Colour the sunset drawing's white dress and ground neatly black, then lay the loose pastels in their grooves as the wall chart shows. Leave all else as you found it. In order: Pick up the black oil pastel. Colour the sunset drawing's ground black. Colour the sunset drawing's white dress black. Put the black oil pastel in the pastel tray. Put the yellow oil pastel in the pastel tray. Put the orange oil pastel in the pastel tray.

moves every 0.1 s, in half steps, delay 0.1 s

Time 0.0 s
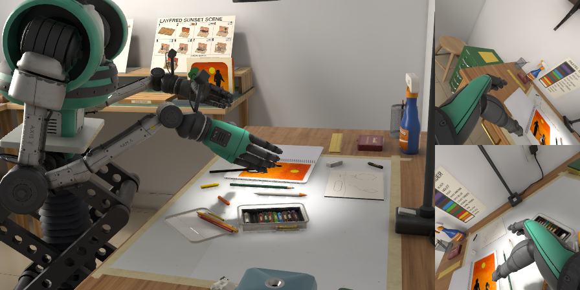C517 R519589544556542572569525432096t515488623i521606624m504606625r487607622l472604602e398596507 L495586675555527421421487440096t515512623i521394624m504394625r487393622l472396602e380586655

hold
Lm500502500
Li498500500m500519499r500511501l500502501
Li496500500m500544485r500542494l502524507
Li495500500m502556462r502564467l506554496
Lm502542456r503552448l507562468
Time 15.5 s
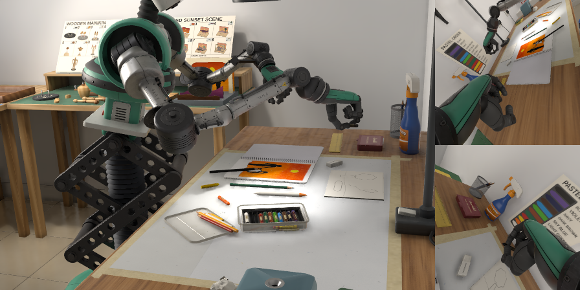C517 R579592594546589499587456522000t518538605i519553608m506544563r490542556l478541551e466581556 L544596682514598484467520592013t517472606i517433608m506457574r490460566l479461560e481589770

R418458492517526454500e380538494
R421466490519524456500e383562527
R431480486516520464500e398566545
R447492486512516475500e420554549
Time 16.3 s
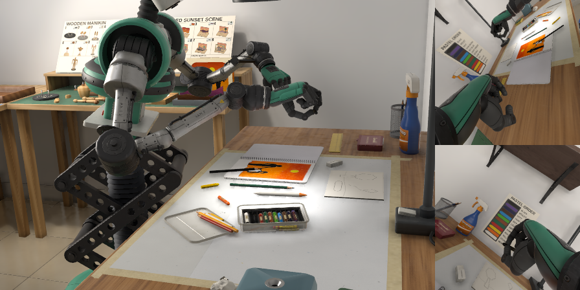C517 R562585592572569499569428500000t518537605i519553608m506544563r490542556l478541551e435596563 L544596682514598484467520592013t517472606i517433608m506457574r490460566l479461560e481589770

hold
B499497498
B497490494
B494481488
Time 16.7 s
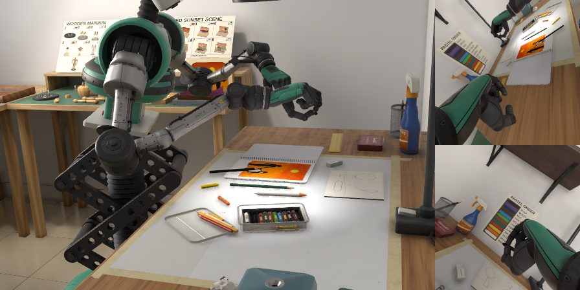C517 R561585590572569498569428500000t518537605i519553608m506544563r490542556l478541551e434596561 L544596680514598483468520593013t517472606i517433608m506457574r490460566l479461560e481589767

B491473481
B488466476
B485460472
B484454469
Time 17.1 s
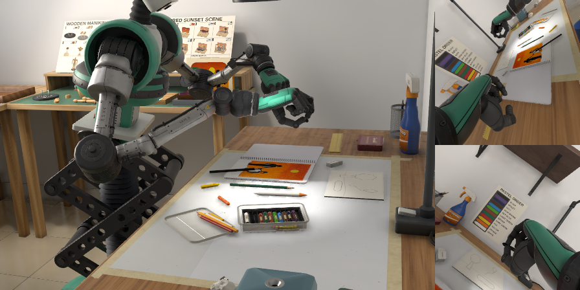C517 R550585566572570493569428495000t518537605i519553608m506544563r490542556l478541551e421596548 L539596658513598483474520595013t517472606i517433608m506457574r490460566l479461560e482589750

B483451467
B482450466
B482450465
B483451467
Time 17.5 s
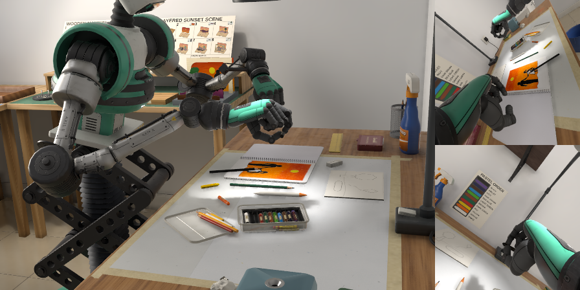C517 R530585534571569486568428488000t518537605i519553608m506544563r490542556l478541551e400596528 L528596626511598482484520597013t517472606i517433608m506457574r490460566l479461560e481589723

B484455469
B485460473
B488467477
B491474482
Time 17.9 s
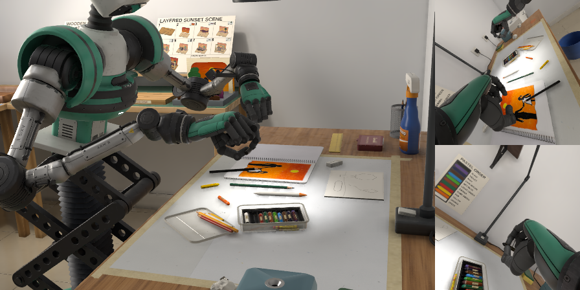C517 R511585509569569481567428482000t518537605i519553608m506544563r490542556l478541551e382596514 L517596600510598481492520598013t517472606i517433608m506457574r490460566l479461560e478589702

B494483488
Ri505480483m500501500r500501500 B497492495
hold
hold
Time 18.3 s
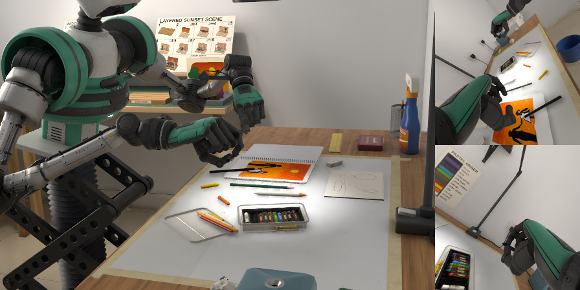C517 R506585503569569479567428481000t518537605i519553608m506545563r490543556l478541551e376596510 L514596595509598481494520598013t517472606i517433608m506457574r490460566l479461560e477589696

hold
hold
L500514498503500507500
L502530500506502517500
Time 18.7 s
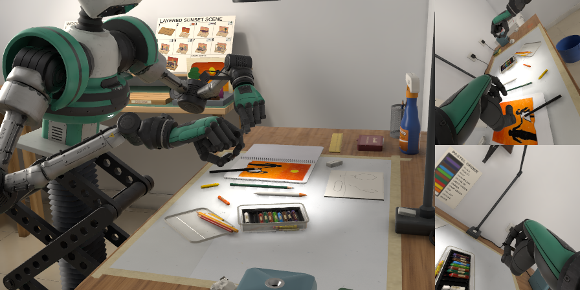C517 R506585503569569479567428481000t518537605i519553608m506545563r490543556l478541551e376596510 L514597594508598481494519598013t517472606i517433608m506457574r490460566l479461560e477589696

L504546499510502530500
L505554497514502539500
L507556497516504541500
L504554499514504539500
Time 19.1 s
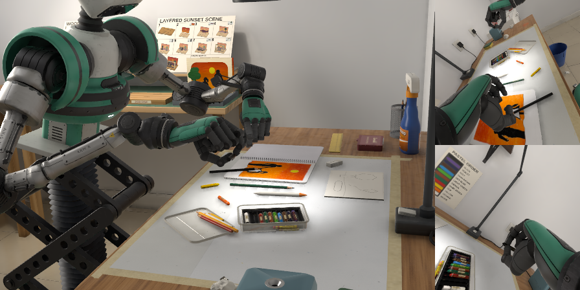C517 R506585503569569479567428481000t518537605i519553608m506545563r490543556l478541551e377596510 L514608594482598491493508599013t517472606i517433608m506457574r490460566l479461560e480590689

L504544499512502530500
L502532498507502521500
L500518500504500511500
hold
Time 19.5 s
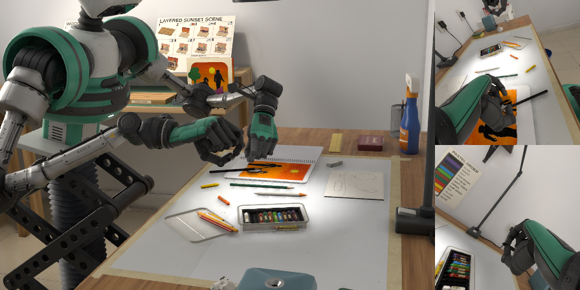C517 R506585503569569479567428481000t518537605i519553608m506545563r490543556l478541551e377596510 L514616594466594498494500600013t517472606i517433608m506457574r490460566l479461560e482591684

hold
Rt503520488i505480482
hold
hold
L486506500
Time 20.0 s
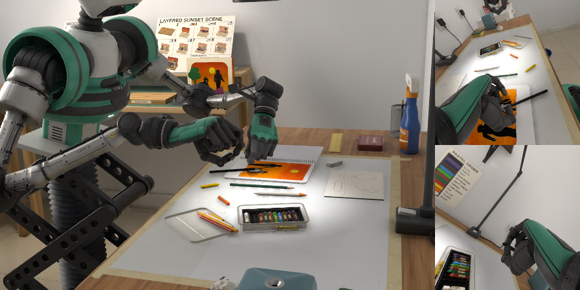C517 R506585503569569479567428481000t518537605i519553608m506545563r490543556l478541551e377596510 L514616594466594498493500600013t517472606i517433608m506457574r490460566l479461560e482591684

L470514498
L460524498500502500500
L456528497
L466528497
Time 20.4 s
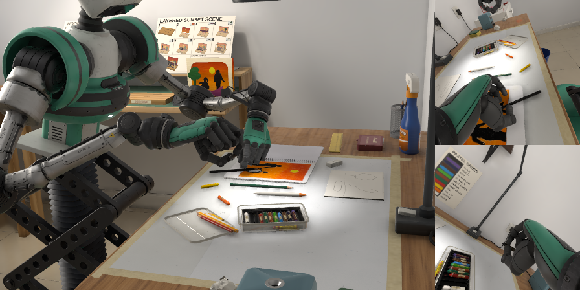C517 R506585503569569479567428481000t518537605i519553608m506545563r490543556l478541551e377596510 L506621594466594498494500600013t517472606i517433608m506457574r490460566l479461560e478593687

L482524499
L494514501
hold
hold
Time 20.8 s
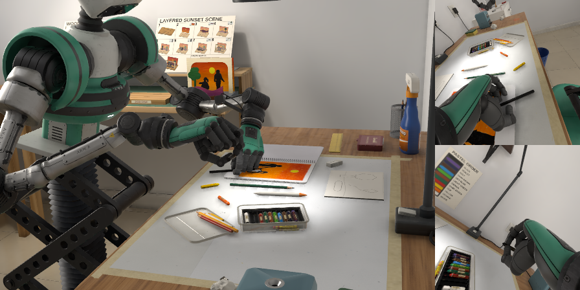C517 R506585503569569479567428481000t518537605i519553608m506545563r490543556l478541551e377596510 L504623594466594498494500600012t517472606i518434607m506457574r490460566l479461560e477594688

L500506500
L500510500
L500500500
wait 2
Li499499500
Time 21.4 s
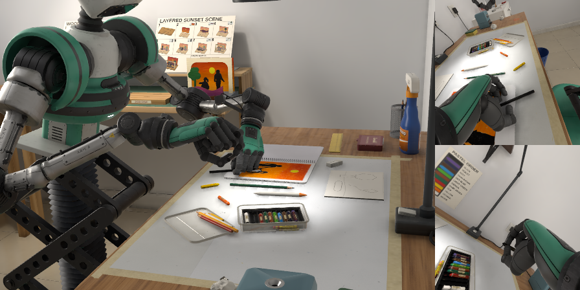C517 R506585503569569479567428481000t518537605i519553608m506545563r490543556l478541551e377596510 L504623594466594498494500600012t517473606i518434608m506457574r490460566l479461560e477594688

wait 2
Lt500497500i500502501
L497502504t500495500i500504501
L497504506
L497504506i500505500
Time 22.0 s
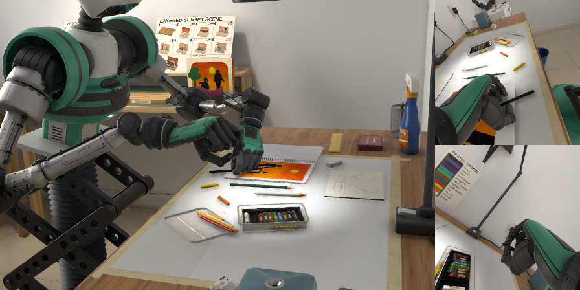C517 R506585503569569479567428481000t518537605i519553608m506545563r490543556l478541551e377596510 L504623594466594498494500600007t517468606i518436608m506457574r490460566l479461560e477594688

L497504504i500505500
Lt500499500
L498506502t500498500i500505500
Lt500498500i500505500
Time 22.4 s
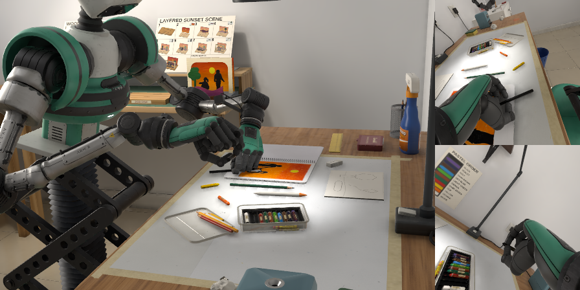C517 R506585503569569479567428481000t518537605i519553608m506545563r490543556l478541551e377596510 L504623594466594498494500600002t517466606i518442607m506457574r490460566l479461560e476594689

L498504502t500497500
L498504502t500497501i500504501
Li500504501
Lt500497501i500504501
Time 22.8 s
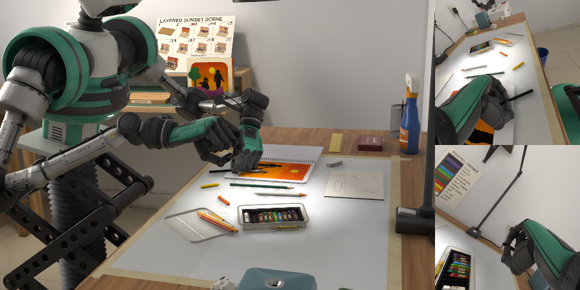C517 R506585503569569479567428481000t518537605i519553608m506545563r490543556l478541551e377596510 L504623595466594498494500600000t518464606i519446608m506457574r490460566l479461560e476594689

L498506502t500499499i500502499
Lt501498498i501503498m500500498r500500499l500500498
Lt500496498i501505498r500500498
R501500504t502519489i505479481 L498504502m500500497r500500497l500500497
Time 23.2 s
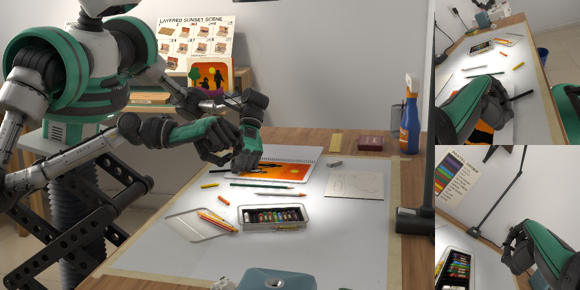C517 R506585503569569479567428481000t518537605i519553608m506545563r490543556l478541551e377596510 L504623595466594498494500600000t518463606i519447607m506457572r490460564l478461558e476594689

R501502522498496502500 L498492502
R503504545494490501500 L499480504t501495498i501505498m500500498r500499498
R511504574488480502500 L503462505t501493497i501506497m500500498r500499498l501499499
R520506596482472501500 L508450511500496498500t501492496i501507496m500500497r500499498l501499498
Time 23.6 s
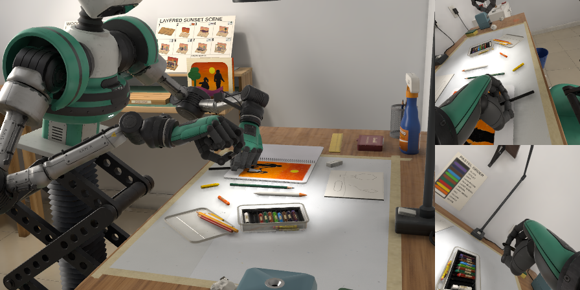C517 R508586515570569482569428492000t518537606i519553608m506545563r490543556l478541551e378596510 L504618596466594498494500600000t518463606i519447608m506457570r490459562l479460556e477593689

R530508610477464503500 L520436531499484494500m500500497r500500497l501499498
R537508615475460502500 L533428551496468489500m500500497r500500497l500500498
R539508617471456502500 L546436572491456482500i502507495m500500497l500500498
R537510617470454499500 L554456585487448478500t501490495i502509494m500500497r500499497l500500498
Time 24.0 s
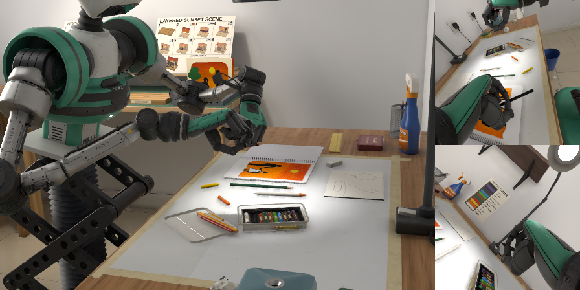C517 R515588536573568488568430522000t518537606i519553608m506545563r490543556l478541551e388594505 L511606605475596489473505596000t518463606i519447608m506456567r490459559l479460554e475588700

R525510619470452498500 L558480598488444484500i502510494m500500497l500499498
R510510621468452497500 L557502606490442497500t501489494i501510493m500499498e425466580
R490510620468454497500 L548528608498442512500t501488494i501511493r499499499e434472559
R476512618468454495500 L539550603505446523500t502488493m500499500
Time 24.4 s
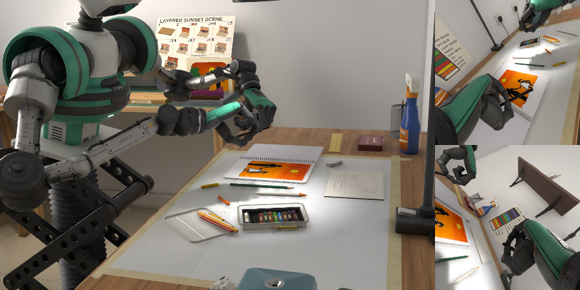C517 R518589562576565497554439558000t518537606i519553608m506545563r490543556l478541551e402589500 L523605626486596475436511576000t518463606i519447608m506456564r490458557l478459552e460581717

R468514619469456493500 L528564581505458523500t502487493i503512492
R470512619471460494500 L520568556502468514500i502513491
R476512616473464494500 L511558532503480507500t502486492
R486510607477470494500 L506542517501488504500
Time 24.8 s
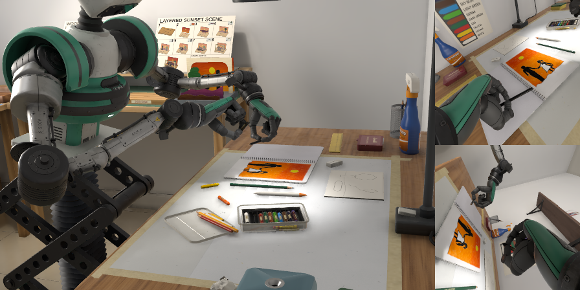C517 R512593590579561506529455584000t518537606i519553608m506545563r490543556l478541551e414587501 L528619639481594472418500558000t518463607i519447608m507455564r490457557l478459552e454581720

R493508584484478496500 L503522509i503513491
R497506558490486497500 Lt501491495i502509494m500500499r500499499l500499499
R500504528 Lt501493496i502508495
R499500510 L498500498
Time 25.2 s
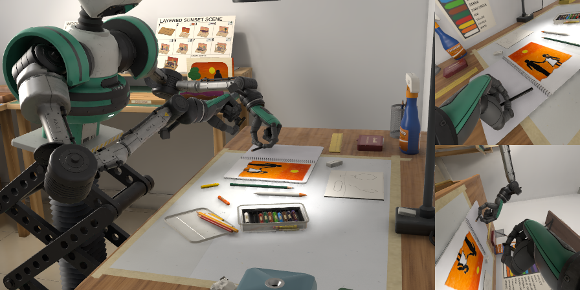C517 R512594600580560508521460589000t518537606i519553608m506545563r490543556l478541551e423589506 L529621640480594472418500557000t518463607i520447609m507455563r490457556l478458551e453581720

hold
hold
R500500500500498500500
L500506500
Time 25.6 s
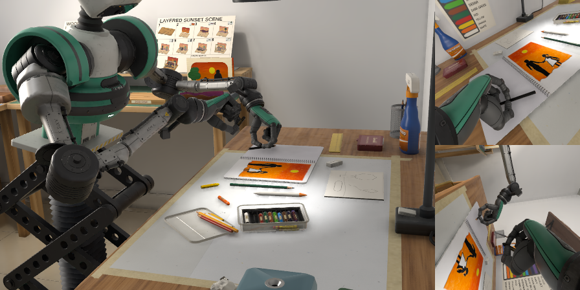C517 R512594600579560509520460589000t518537606i519553608m506545563r490543556l478541551e423589506 L529621639481594472418500557000t518463607i522447608m507455563r490457556l478458551e453581720

L500514500
L500516500
L500512502
L500508502
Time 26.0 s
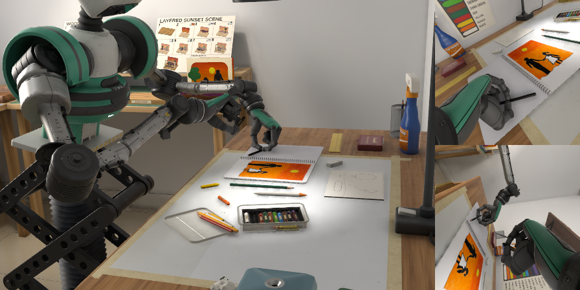C517 R512594600579560509520460589000t518537606i519553608m506545563r490543556l478541551e423589506 L529624639481594472418500557000t518463606i522447608m507455563r490457556l478458551e453582720

L498510500t502490495i499509494
Lt502489494i499511492
L500510502t503487494i500512492
L500510502t503486493i501513491
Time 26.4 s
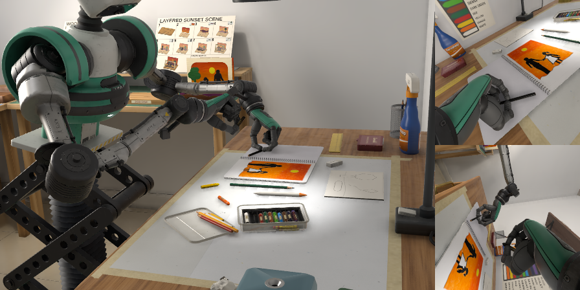C517 R512594600580560509520460589000t518537606i519553608m506545563r490543556l478541551e423589506 L529624639481594472418500557000t517463606i520447608m507455563r490457556l478458551e452582720

Lt504485492i502514490
Lt504484491i503515489
Li503515490
hold
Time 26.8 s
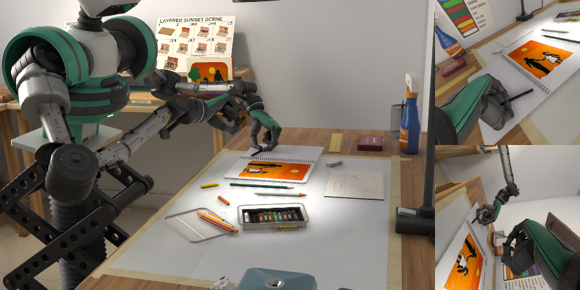C517 R512594600579560509520460589000t518537606i519553608m506545563r490543556l478541551e423589506 L529624639481594472418501557000t518463606i519447608m507455563r490457556l478458551e452582720

hold
R504514503496502501500
R504532503490506502500
R505556507479510503500
R506572511471514504500
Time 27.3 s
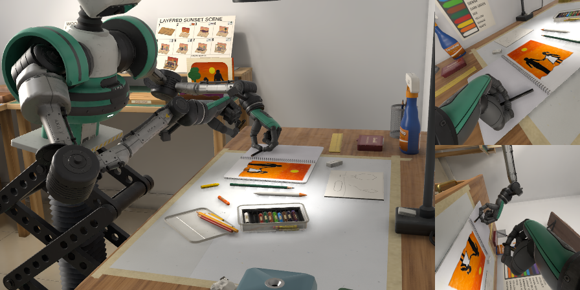C517 R512600600579562501524467591000t518537606i519553608m506545563r490543556l478541551e423592509 L529624639481594472418501557000t518463606i519447608m507455563r490457556l478458551e452582720

R506578511467516505500
R505574509467516503500
R503560507475512502500
R501542504486506502500
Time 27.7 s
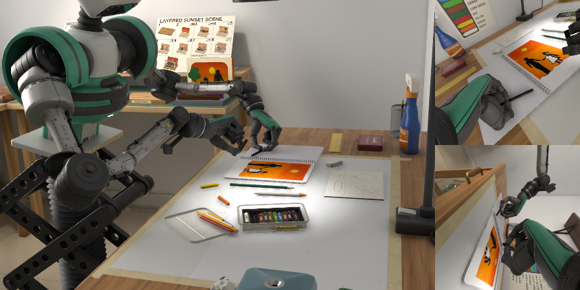C517 R513616601576561480534488593000t517537606i519553608m506545563r490543556l478541551e425598518 L529624639481594472418501557000t518463606i519447608m507455563r490457556l478458551e452582720

R502520502494502501500
hold
hold
hold
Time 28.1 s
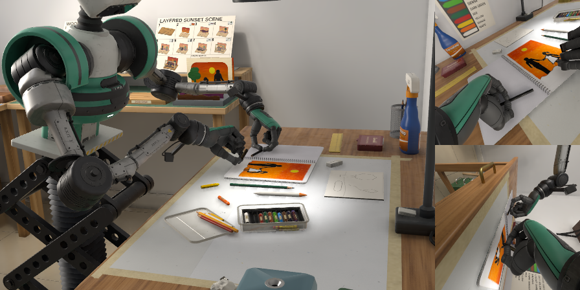C517 R513618602576561477535491593000t517537606i519553608m506545563r490543556l478541551e425599519 L529624639481594472418501557000t518463606i519447608m507455563r490457556l478458551e452582720

R502502500
R502508500e504498499
R502512500
R502510500t503519490i506479480
R500510500
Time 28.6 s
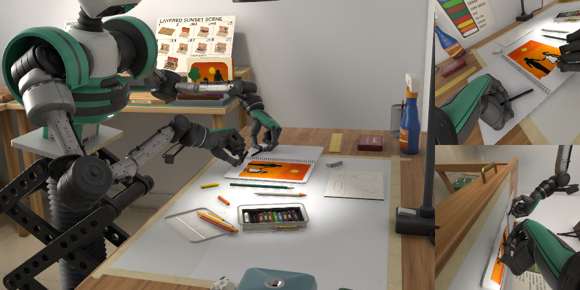C517 R513620602576561477535491593000t517537606i519553608m506545563r490543556l478541551e425599519 L529624639481594472418501557000t518463606i519447608m507455563r490457556l478458551e452582720

R500510500
R500512500
R502512500
R502500500
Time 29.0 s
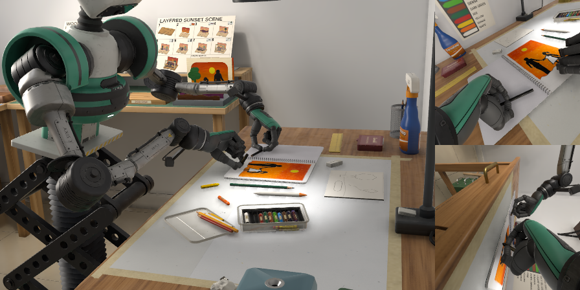C517 R513622602576561478535490593000t517537605i519553608m506545563r490543556l478541551e424599519 L529624639481594472418501557000t518463606i519447608m507455563r490457556l478458551e452582720

hold
hold
hold
hold
hold
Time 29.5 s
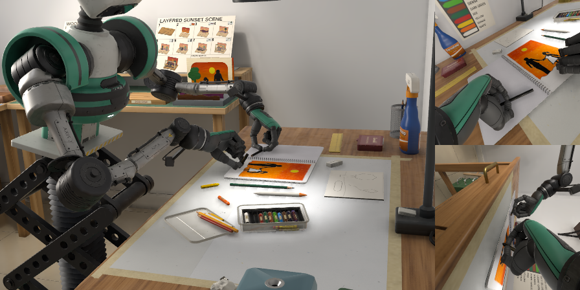C517 R513621601576561477535491593000t517537606i519553608m506545563r490543556l478541551e424599519 L529624639481594472418501557000t518463606i519447608m507455563r490457556l478458551e452582720

hold
R504502511
R508504526
R512504538
R515504545
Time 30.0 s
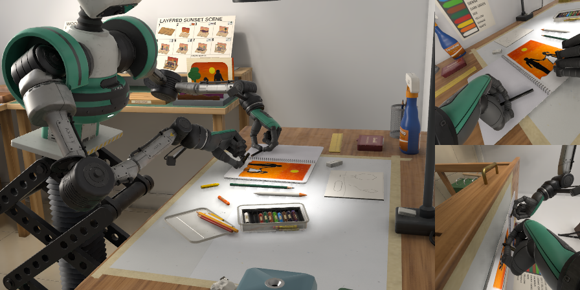C517 R515622606576561478535491593000t517537605i519553608m506545563r490543556l478541551e427601523 L529624639481594472418501557000t518463606i519447608m507455563r490457556l478458551e452582720

R516504543
R513504536
R507504521
R503504509
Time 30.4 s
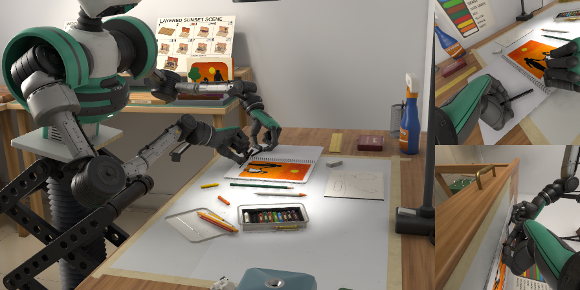C517 R517622613576561477535491593000t517537605i519553608m506545563r490543556l478541551e430602529 L529624639481594472418501557000t518463606i519447608m507455563r490457556l478458551e453582720

hold
hold
hold
R496504483
R490504460
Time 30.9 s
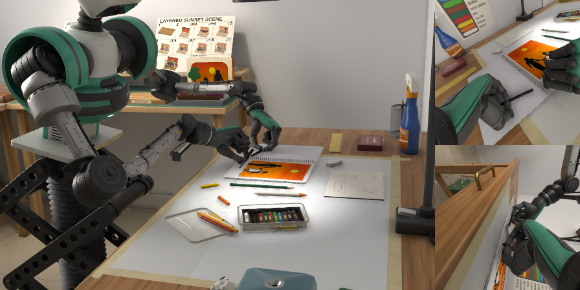C517 R517622611576561478535491593000t517537605i519553608m506545563r490543556l478541551e430602529 L529624639481594472418501557000t518463606i519447608m507455563r490457556l478458551e452582720

R485504441
R480504432
R479504428
R479504428
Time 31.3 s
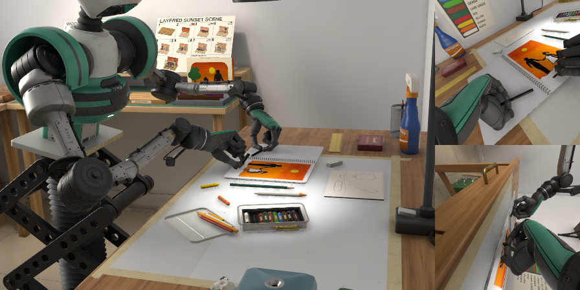C517 R512622598576561478535490593000t517537605i519553608m506545563r490543556l478541551e422599517 L529624639481594472418501557000t518463606i519447608m507455563r490457556l478458551e453582720

R482504435
R484504445
R489504464
hold
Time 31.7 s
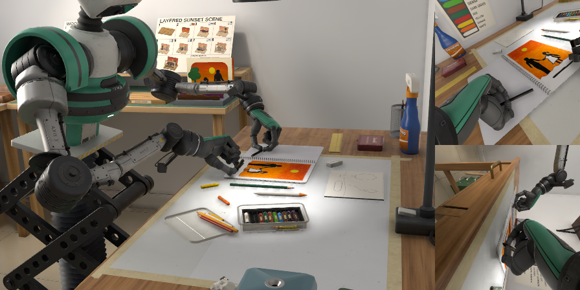C517 R509622588576561478535490593000t517537605i519553608m506545563r490543556l478541551e415595509 L529624639481594472418501557000t518463606i519447608m507455563r490457556l478458551e453582720

hold
hold
R505504495
R511504494
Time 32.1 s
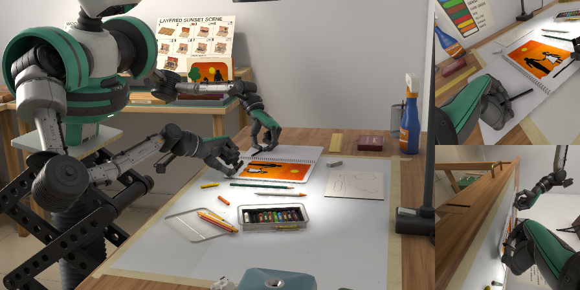C517 R509622588576561478535490593000t517537605i519553608m506545563r490543556l478541551e415595508 L529624639481594472418501557000t518463606i519447608m507455563r490457556l478458551e453582720

R516504490498502500500
R515504484
R513504496
R517504533 Lt503484492
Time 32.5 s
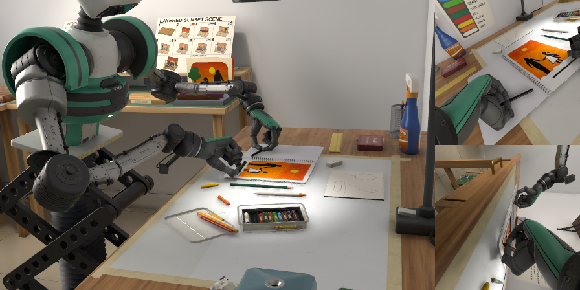C517 R512622587576561477536491593000t517537605i519553608m506545563r490543556l478541551e416594508 L529624639481594472418501557000t518463606i519447608m507455563r490457556l478458551e453582720

R522504568
R528504583
R530504583
R526502583
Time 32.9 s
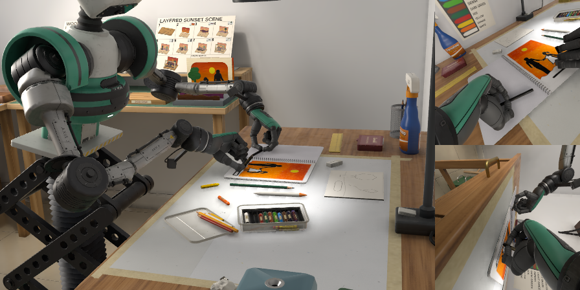C517 R517622604576561477536491593000t516538605i519553608m506545563r490543556l478541551e426600521 L529624639481594472418501557000t518463606i519447608m507455563r490457556l478458551e453582720

R522502580
R525502573t505518491i506479479
R524502556
R508502527
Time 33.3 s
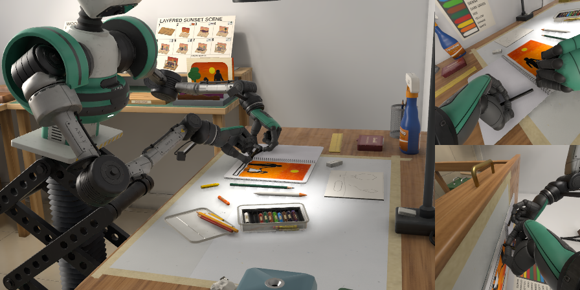C517 R522622617576561476536491593000t516538605i519553608m506545563r490543556l478541551e433603535 L529624639481594472418501557000t518463606i519447608m507455563r490457556l478458551e453582720

R491504507
R488504502
R487504504
R487504504
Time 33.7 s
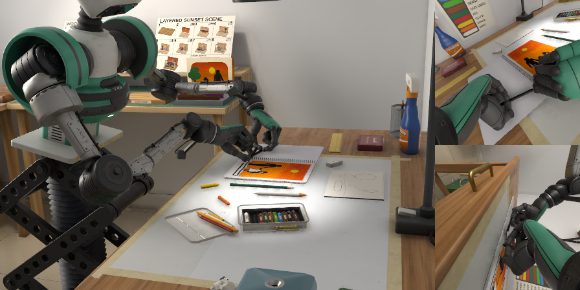C517 R519622618576561477536491593000t516538605i519553608m506545563r490543556l478541551e432603536 L529624639481594472418501557000t518463606i519447608m507455563r490457556l478458551e452582720

R487504504
R491504505
R491504495
R487504464
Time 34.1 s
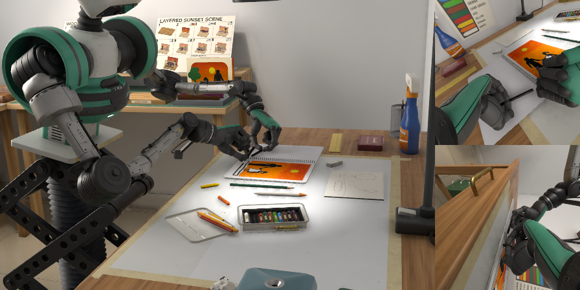C517 R518622619576561477536491593000t516538605i519553608m506545563r490543556l478541551e431604535 L529624639481594472418501557000t518463606i519447608m507455563r490457556l478458551e453582720

R482504435
R476504418t506518492
R474504415
R475504413
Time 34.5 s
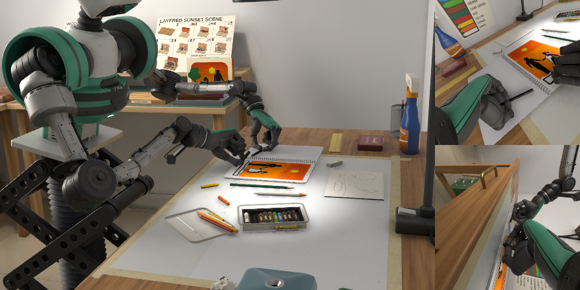C517 R513622604576561477536491593000t516538605i519553608m506545563r490543556l478541551e423602522 L529624639481594472418501557000t518463606i519447608m507455563r490457556l478458551e452582720

R474504415
R475504421
R483504437
R495504465
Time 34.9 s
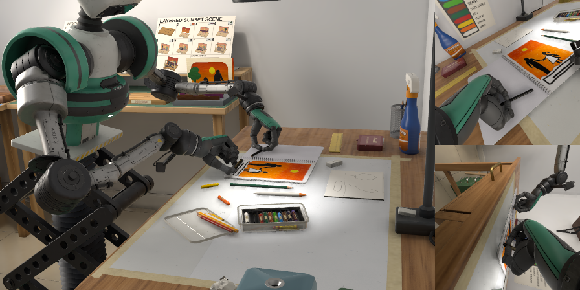C517 R507622588576561477536491593000t516538605i519553608m506545563r490543556l478541551e414596510 L529624639481594472418501557000t518463606i519447608m507455563r490457556l478458551e452582720

R506504499
R513504532
R519504560
R525502577
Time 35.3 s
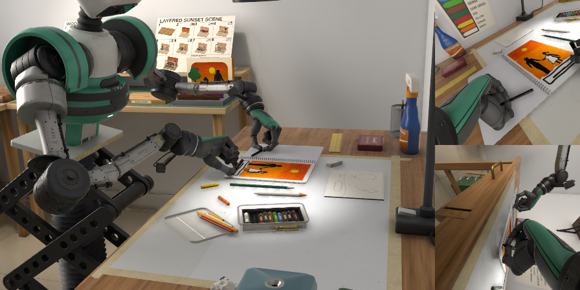C517 R510622596576561477536491593000t516537605i519553607m506545563r490543556l478541551e417599514 L529624639481594472418501557000t518463606i519447608m507455563r490457556l478458551e453582720

R530502581
R530502583
R528502581
R525502577
